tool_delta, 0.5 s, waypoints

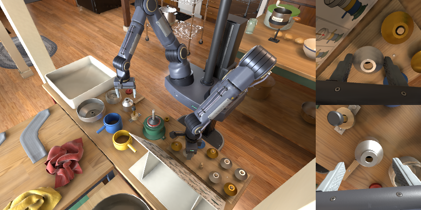R -187 779 825, 0 100 0, -100 0 0, 86. L 149 831 478, 0 100 0, 8 0 100, 56. Base. Camera 1670, 0 72 69, 100 0 0

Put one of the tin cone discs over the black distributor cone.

R500500500 L595580388500500500496 B500500500
